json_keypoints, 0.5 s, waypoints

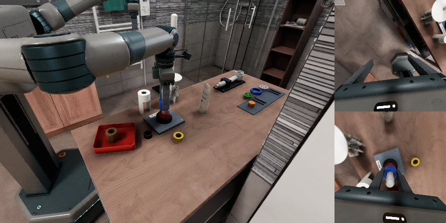R 668 -207 93, -1 0 -100, 6 -100 0, 42. L 563 215 252, 0 0 -100, 0 -100 0, 128. Camera 593 -798 491, 12 80 -59, 99 -14 2
{"right": {"points": [668.9, -206.7, 213.2, 666.3, -175.6, 93.2, 669.8, -237.9, 93.2]}, "left": {"points": [563.8, 215.3, 372.4, 563.6, 141.3, 252.4, 563.3, 289.3, 252.3]}}

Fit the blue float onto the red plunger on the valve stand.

{"right": {"points": [668.3, -207.1, 188.5, 666.2, -177.7, 68.6, 669.5, -236.5, 68.5]}, "left": {"points": [563.7, 215.3, 372.3, 563.6, 141.2, 252.4, 563.1, 289.2, 252.2]}}
